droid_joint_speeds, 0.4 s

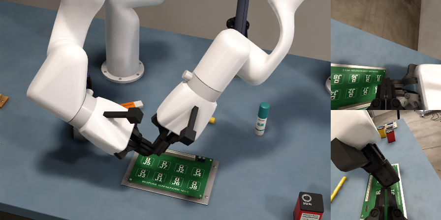R joints 18 15 -29 131 65 73 -126, 480 -226 113, -1 81 -58, 95 -17 -26, 4. L joints 49 28 3 110 25 9 31, 491 -183 139, 29 -50 -82, -2 -86 51, 1. Camera 1351 -144 996, -75 -3 -66, -8 100 4

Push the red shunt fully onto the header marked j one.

[0.00, 0.00, 0.00, 0.00, 0.00, 0.00, 0.00, 0.78, 0.00, 0.00, 0.00, 0.00, 0.00, 0.00, 0.00, 1.00]
